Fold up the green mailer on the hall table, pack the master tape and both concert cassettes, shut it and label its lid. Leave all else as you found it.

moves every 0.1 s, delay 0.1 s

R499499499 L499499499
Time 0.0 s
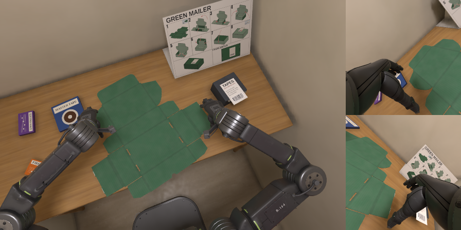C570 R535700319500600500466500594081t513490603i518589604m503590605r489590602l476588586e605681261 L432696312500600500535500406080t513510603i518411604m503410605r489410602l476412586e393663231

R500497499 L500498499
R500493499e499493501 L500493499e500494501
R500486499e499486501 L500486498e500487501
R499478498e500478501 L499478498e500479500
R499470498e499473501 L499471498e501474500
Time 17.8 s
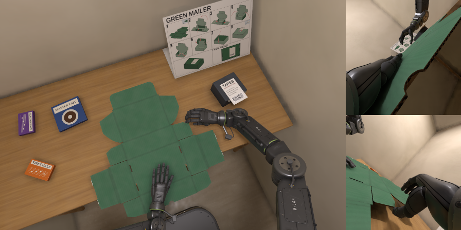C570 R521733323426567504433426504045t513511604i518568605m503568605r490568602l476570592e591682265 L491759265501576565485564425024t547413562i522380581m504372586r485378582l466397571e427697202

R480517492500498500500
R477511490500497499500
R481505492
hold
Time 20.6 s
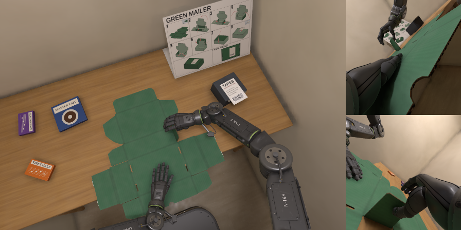C570 R499728314444582489419443485046t512510604i518568605m503568605r490568602l476570592e581673271 L491758261505592538488539409026t547413562i522378580m503369583r485377580l467397572e422691203

R464511485504494483500 Ll500499499
R466517486504496486500 Li500503503r500502502
R471524488503498489500 Li500504504r500501500l500500499
R476528490503499491500 Li500503503r500502502
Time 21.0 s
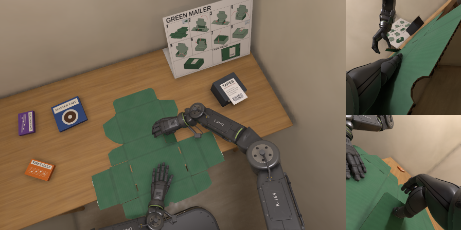C570 R489732310461591490411460477045t513511604i518568605m503568605r490568602l476570592e571668273 L491758261505592539488539409026t547413562i523378580m504369584r485377581l467396571e422691203

R484523492 Lr500501500
Lr500503501
Lr500501499
R500501499 Lr500501498l500500501
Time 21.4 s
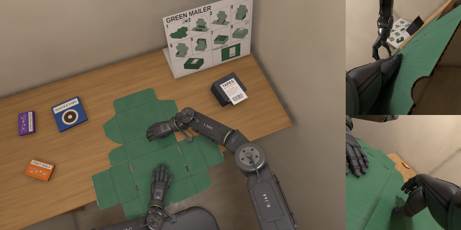C570 R484739308467594491409466476044t513512604i518568605m503568605r490568602l476570592e563671272 L491758261505592539488539409026t547413562i523378580m504369584r485378580l467397571e422691203

Li500503504m500503504r500500498
R502499500 Li500504504m500504504r500501501
R510487503499500503500t500499500 Li500504505r500499499
R519473506498501507500 L500499499r500498500l500500499
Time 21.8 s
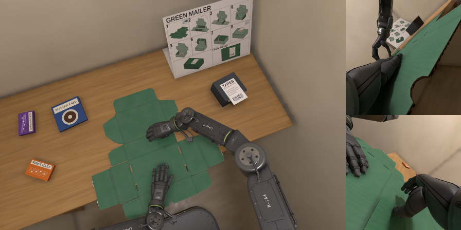C570 R484739308467594492409466476043t513512604i518568605m503568605r490568602l476570592e563671272 L491758261505592539488539409026t547413562i523378580m504369584r485378579l467396571e422691203

R526461509498502510500e536483506 L496482498500500500500i500504505m500506506r500499501
R529455510497502511500e538481505 L492461497501500500500i500504504r500501502l499500500e483478499
R527452509497503511500 L487444496503500500500m500506506r500503504e475470496
R522451507497503510500 L486439495504500499500i500499498m500499499l500500501e475467495
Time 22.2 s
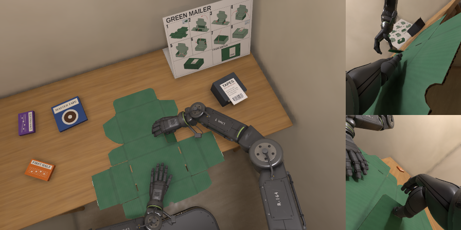C570 R492726311457590490413456479045t513511604i518568605m503568605r490568602l476570592e575664274 L489749261505592539488540409021t547413562i523382584m504375589r485377580l466396571e418686203

R515463504 L490454496i500497497m500497497e481476495
R508478501499501504500 L494473497
L498489499m500497498
hold
